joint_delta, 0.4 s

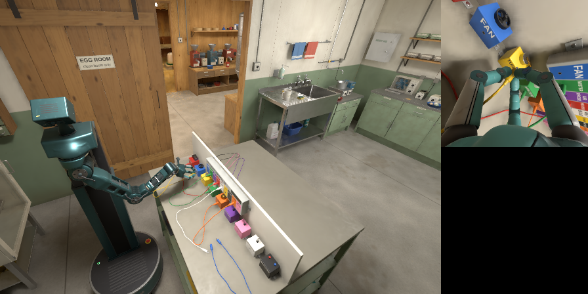R joints -86 29 98 37 -95 52, 49 599 973, -1 84 -55, 87 28 41, 8, tips 0 -15 152, 7 4 150, -12 7 152. Torso joints 644. Base. Camera 1085 196 1943, -71 43 -56, 50 87 3

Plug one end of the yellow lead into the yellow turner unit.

R495515467490506507492t500503499i501501501m503496498 B500500500
